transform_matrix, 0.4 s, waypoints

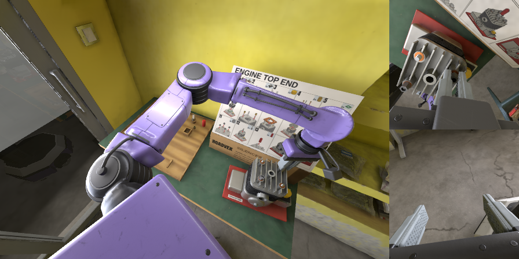R -100 -287 486, -82 0 -57, 0 100 0, 94. L 480 12 1034, 0 0 -100, 72 -69 0, 12. Base. Head 48 50. Camera 102 57 1489, 43 47 -77, 74 -68 0
right matrix: -0.570 -0.001 -0.821 -0.100 -0.002 1.000 0.000 -0.287 0.821 0.002 -0.570 0.486; gripper: 0.094
left matrix: 0.695 0.719 -0.004 0.480 0.719 -0.695 0.002 0.012 -0.001 -0.004 -1.000 1.034; gripper: 0.012
base: 0.000 0.000 0.000
head: 0.829 0.872

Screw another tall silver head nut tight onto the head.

right matrix: -0.570 -0.001 -0.821 -0.101 -0.002 1.000 0.000 -0.287 0.821 0.002 -0.570 0.486
left matrix: 0.839 0.544 -0.003 0.480 0.544 -0.839 0.002 0.012 -0.001 -0.004 -1.000 1.034; gripper: 0.000
